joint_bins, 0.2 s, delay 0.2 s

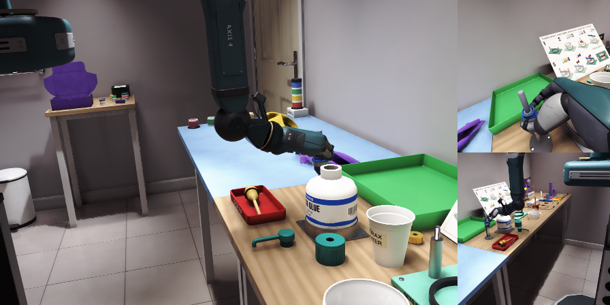R joints -3 79 100 -62 67, 649 66 125, 58 58 -57, 71 -70 0, 15, tips 16 24 125, 15 65 126, 6 43 74. Torso joints 875. Base. Camera 266 -808 414, 19 94 -28, 97 -21 -7

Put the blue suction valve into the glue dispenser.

128 128 128 128 128 0 129 133 126 129 122 125 128 128 127 128 128 128 128
